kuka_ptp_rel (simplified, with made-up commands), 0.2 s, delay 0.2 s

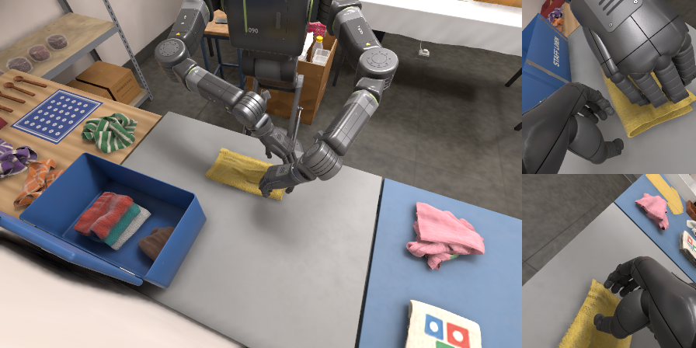R joints 82 2 -88 70 90 -58 -23, 475 144 858, -1 -9 -100, 6 99 -9, 42, tips 15 18 124, 21 76 126, 4 75 125, -12 76 122, -28 78 109. L joints 89 28 -98 51 127 -70 -80, 589 172 858, 0 6 -100, 6 100 6, 39, tips 15 -20 124, 21 -74 126, 4 -74 125, -13 -75 121, -28 -77 109. Torso joints 266. Base. Camera 964 209 1514, -53 -13 -84, -24 97 0

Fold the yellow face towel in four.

R: PTP_REL {A1 -1.52, A2 -3.28, A3 -0.11, A4 -5.39, A5 -0.13, A6 0.46, A7 -2.77}
R: GRIP(45.3)
L: PTP_REL {A1 -3.37, A2 0.64, A3 2.50, A4 -1.18, A5 2.22, A6 0.57, A7 -3.41}
L: GRIP(41.2)
